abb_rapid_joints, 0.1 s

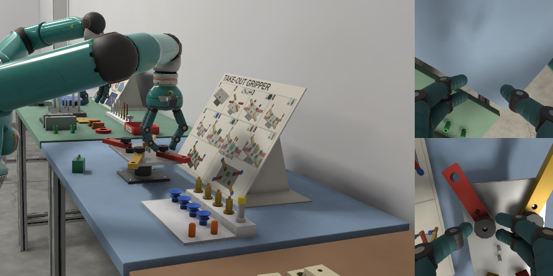R joints 129 59 -82 94 108 -91 -121, 526 -111 950, 0 0 -100, -100 -9 0, 29, tips 0 -23 146, 12 23 147, -12 22 146. L joints 134 104 -81 121 -64 101 -94, 392 335 1005, 0 0 -100, -78 -63 0, 41, tips 0 30 145, 12 -29 146, -12 -29 146. Torso joints 366. Base. Camera 250 -1367 1217, 29 94 -19, 96 -29 5
T_ROB_R: MoveAbsJ [129.4,58.7,-82.5,94.3,107.6,-90.8,-121.3], vmax, fine, tool0;
T_ROB_R: g_MoveTo 28.6;
T_ROB_R: Set_thumb [0.0,-23.2,145.7];
T_ROB_R: Set_index [11.5,22.7,146.6];
T_ROB_R: Set_middle [-11.5,22.4,146.3];
T_ROB_L: MoveAbsJ [134.0,104.5,-81.1,120.6,-64.3,100.9,-93.9], vmax, fine, tool0;
T_ROB_L: g_MoveTo 41.4;
T_ROB_L: Set_thumb [0.0,29.8,145.3];
T_ROB_L: Set_index [11.5,-28.8,146.2];
T_ROB_L: Set_middle [-11.5,-28.5,146.4];
Set_torso [365.8];
Set_base [0.0,0.0,0.0];

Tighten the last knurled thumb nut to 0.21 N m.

T_ROB_R: MoveAbsJ [128.3,58.5,-81.0,94.4,107.0,-91.7,-147.8], vmax, fine, tool0;
T_ROB_R: g_MoveTo 5.6;
T_ROB_R: Set_thumb [0.0,-17.2,145.7];
T_ROB_R: Set_index [11.5,15.7,146.6];
T_ROB_R: Set_middle [-11.5,12.7,147.1];
T_ROB_L: g_MoveTo 41.2;
T_ROB_L: Set_thumb [0.0,29.3,145.8];
T_ROB_L: Set_index [11.5,-29.0,146.2];
T_ROB_L: Set_middle [-11.5,-27.9,146.7];
Set_base [0.1,0.0,0.0];
